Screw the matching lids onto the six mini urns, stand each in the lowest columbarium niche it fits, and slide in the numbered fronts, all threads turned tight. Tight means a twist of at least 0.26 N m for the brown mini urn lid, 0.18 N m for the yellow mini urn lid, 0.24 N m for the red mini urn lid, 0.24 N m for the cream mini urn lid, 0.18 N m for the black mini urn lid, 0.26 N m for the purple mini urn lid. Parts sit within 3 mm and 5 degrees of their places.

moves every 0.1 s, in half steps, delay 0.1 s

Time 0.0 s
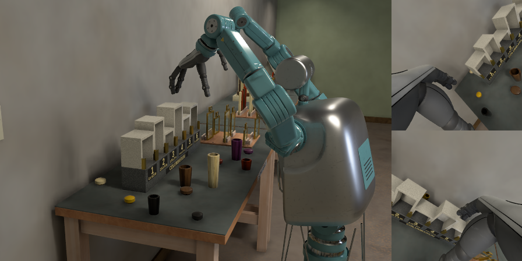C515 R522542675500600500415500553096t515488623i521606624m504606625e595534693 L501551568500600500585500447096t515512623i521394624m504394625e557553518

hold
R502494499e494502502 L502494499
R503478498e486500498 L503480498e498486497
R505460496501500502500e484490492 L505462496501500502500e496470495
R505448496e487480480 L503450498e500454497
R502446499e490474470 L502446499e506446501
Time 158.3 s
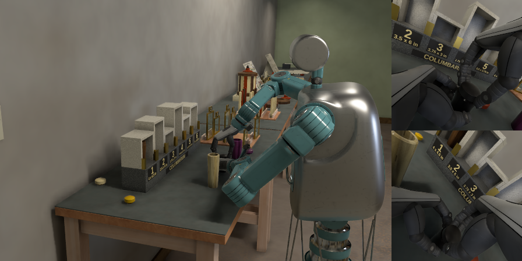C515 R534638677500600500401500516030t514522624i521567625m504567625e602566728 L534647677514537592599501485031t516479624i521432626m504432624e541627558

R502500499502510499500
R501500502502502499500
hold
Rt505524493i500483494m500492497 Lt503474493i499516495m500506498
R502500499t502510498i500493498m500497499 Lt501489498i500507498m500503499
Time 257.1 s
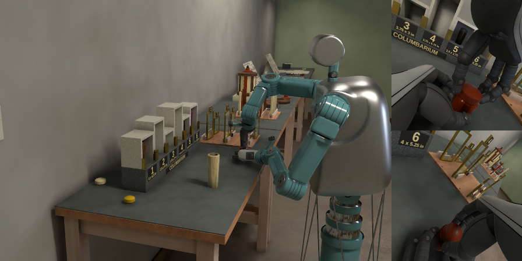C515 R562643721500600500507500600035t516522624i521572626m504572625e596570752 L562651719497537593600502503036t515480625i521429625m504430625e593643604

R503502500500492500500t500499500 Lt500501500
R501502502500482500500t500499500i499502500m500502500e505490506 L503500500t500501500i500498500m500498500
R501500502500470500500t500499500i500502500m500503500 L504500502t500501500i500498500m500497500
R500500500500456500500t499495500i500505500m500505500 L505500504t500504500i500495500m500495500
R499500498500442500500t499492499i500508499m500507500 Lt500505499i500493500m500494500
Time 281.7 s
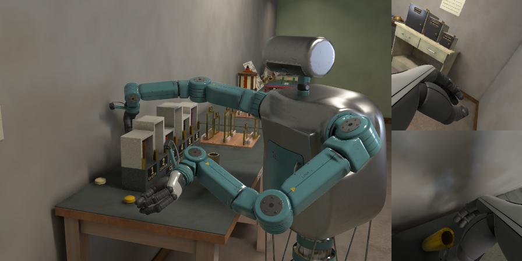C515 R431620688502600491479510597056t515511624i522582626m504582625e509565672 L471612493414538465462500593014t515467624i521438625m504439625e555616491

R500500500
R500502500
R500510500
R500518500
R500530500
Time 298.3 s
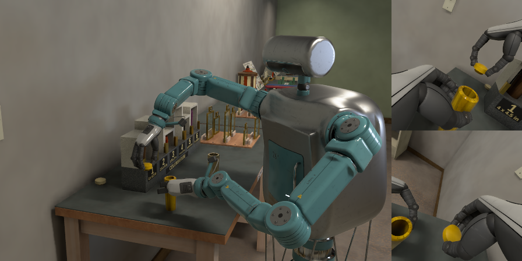C515 R464618586500600500437500423031t516523624i522569625m504569626e509558670 L484634577465537586593500538034t516478625i521429625m504429624e563622485

R508496497500460500500
R509498498500460500500 L500500500
R510496497500460500500
R510496497500460500500
R509498496500460500500 Lt501484497
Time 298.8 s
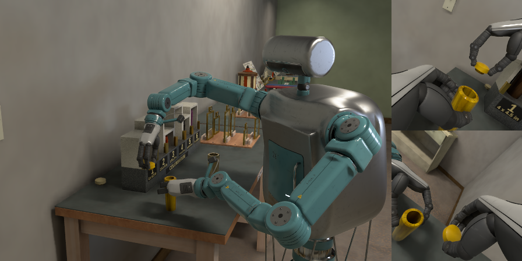C515 R466617585500600500468500405031t516523624i522569625m504569626e508560670 L484634578465537586593500538034t516478625i521429625m504429624e564622485

R508500497500460500500
R508498497500462500500e491500489
R510498497500462500500
R510498497500460500500
R509498498500460500500
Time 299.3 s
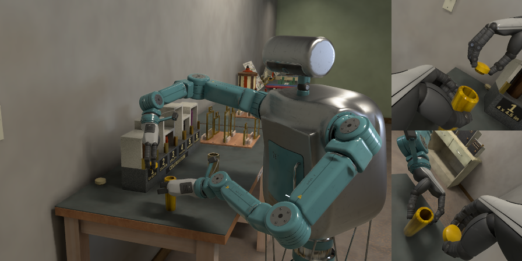C515 R469616585500600499504499400031t516523624i522569625m504569626e506562667 L484634578465537586593500538034t516479625i521429625m504429624e563622485

R508498497501460502500t502515497m500494498
R509500496501460502500 Lt500484496m501504500
R509500496500462500500
R508500497500462500500
R509500498502460499500
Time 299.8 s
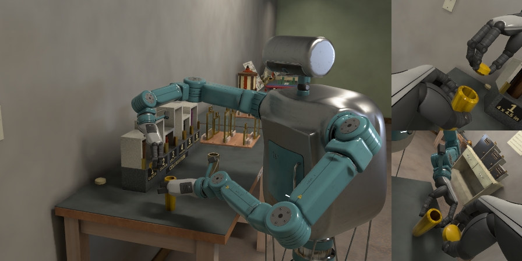C515 R471616584500600500539500408031t516523624i522569625m504569626e502564661 L484634578465537586593500538034t515479624i521429625m505429625e563622485

R509498496502460499500e486494468
R509498496500462500500
R509498496500462500500
R510500497500460500500
R508500497500460500500
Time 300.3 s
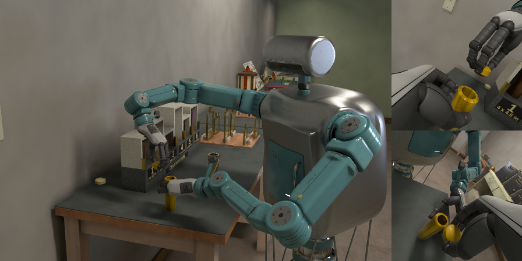C515 R473616583500600500569499428030t516523624i522569625m504569626e498564652 L484634578465537586593500537034t515478624i521429625m505429625e564622485

R508498497500462500500
R510500497501462502500
R510498497501462502500
R508498497500462500500e489496466
R509498496502460499500e492490463
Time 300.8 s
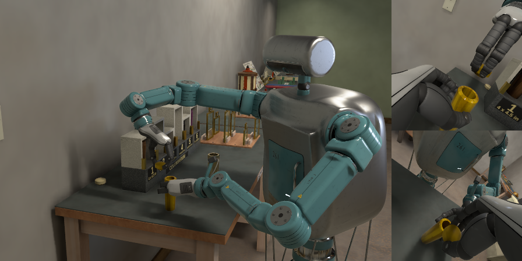C515 R476615582500600500590500456030t516523624i522569625m504569626e495565644 L484634578465537586593500537034t515478624i521429625m505429625e563622485

R508498497502460499500
R509498496500462500500e495494471
R510500497500462500500e495492471
R508498497501460502500e497494472
R508496497501460502500e497492470
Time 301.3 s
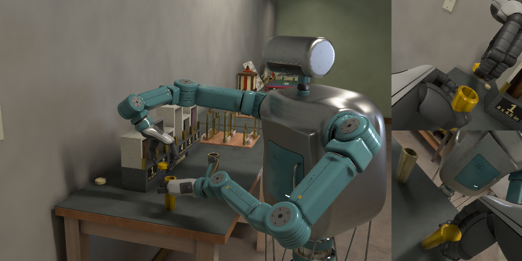C515 R478615581500600500600500491030t516523624i522569625m504569626e494563636 L484634578465537586593500538034t515478624i521429625m505429625e563622485

R509498496500462500500
R508498497500470500500t500515496m500494497
hold
hold
hold
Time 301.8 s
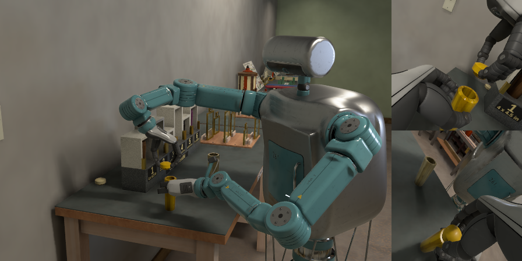C515 R480615581500600500599500512030t516523624i521569625m504569625e494562632 L484634578465537586593500537034t515478624i521429625m505429625e563622485

R504498499500484500500
R506496498500468500500
R508496497500460500500e500490477 Lt502484497i499511498m500505498
R509496496500460500500e501476472
R509496496500462500500e503478478
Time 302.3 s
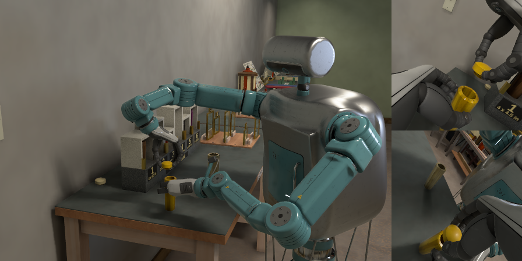C515 R481614580500600500593500537030t516523624i521569625m504569625e494560627 L484634578465537586593500538034t515479625i521429625m505430625e563622485

R509496496500462500500e503480478
R508498497502460499500e506476478
R508498497500462500500e504482482
R508504497500466500500e503492490
R506510498500472500500
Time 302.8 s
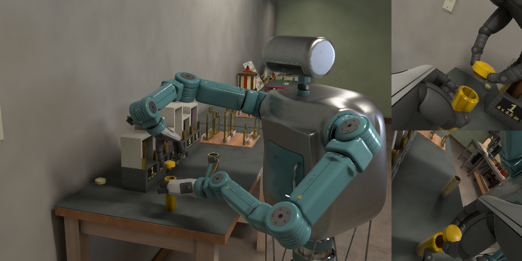C515 R483614579500600500575500566030t516523624i521569625m504569625e495555622 L484634578465537586593500537034t516479625i520429625m505430625e563622485

R504520499500482500500
R503524500500490500500
R501518502
hold
hold
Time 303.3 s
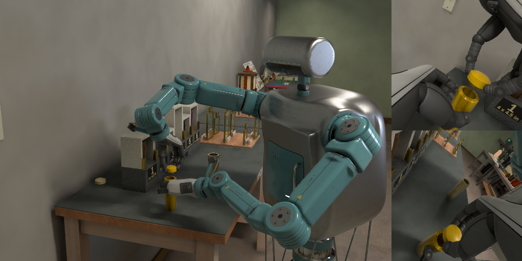C515 R484618579500600500568500573030t516523624i521569625m504569625e494557622 L484634578465537586593500537034t516479625i520429625m505430625e563622485

hold
R499508498t502523494i499485496m500492498 Lt502475493i500516496m500506498
R499514498t502529491i499481494m501490497 L499502498498502501500t502469490i500520494m500508497
R499520498t502530490 L499502498497502502500m500509497
R497520500t502531490i499480493m501488496 L499502498497500502500t502468490i499522494m500510497
R498518501
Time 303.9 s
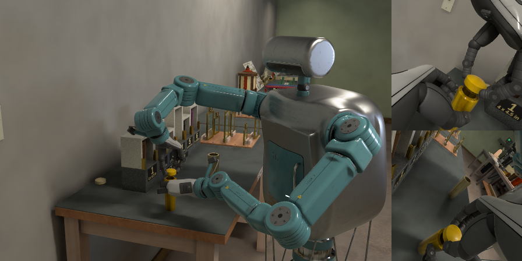C515 R484621579500600500568500573029t515524624i522568625m504569625e494560621 L484634577465538586593502537033t516478624i521429625m505430624e563622485

R500514500
R500510500
R500508500500504500500
R500506500500524500500
R500506500500548500500t504531489e499504516
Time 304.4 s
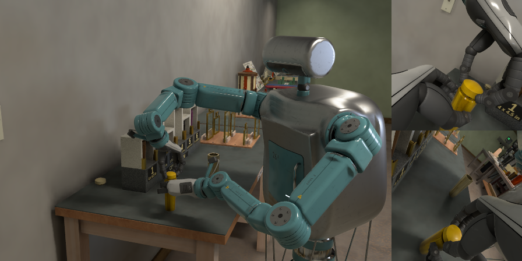C515 R484623579500600500573500568029t514524624i522568625m504568625e494561622 L484634577465538586593502537033t516478625i521430626m504431624e563622485

R500508500500574500500
R501506502500592500500e500504546 L500502500
R501506502500600500500
R500508500499602498500
R500506500499602498500e511504580
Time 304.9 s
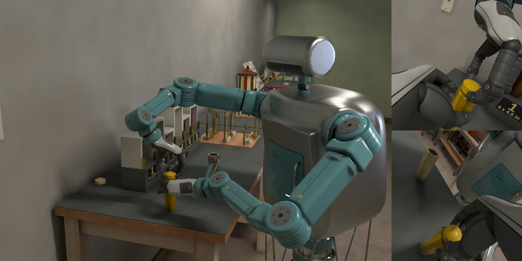C515 R484623579499600501600501506029t515524624i522568625m504568625e494561631 L484634577465538586593502537033t516478625i521430626m504431624e563622485

R500506500499602498500
R502506499499602498500e524490585
R500506500499602498500
R500506500499602498500t505531489i498481494
R500508500499600498500e538484572
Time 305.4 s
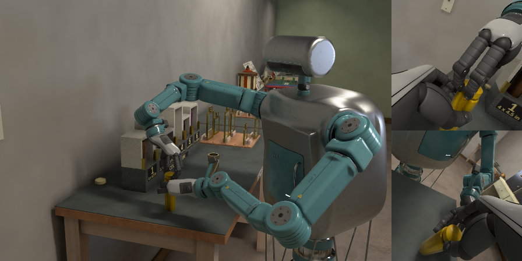C515 R484624579499600501558501419029t515524624i522568625m504568625e500560656 L484634577465538586593502537033t516478625i520429626m504430625e563622485

R500506500499598498500e537474558 Le502498499
R502506499499594498500
R499506498497582500500e528456524
R500506500497568500500e520456507
R502506499499562498500e512474503
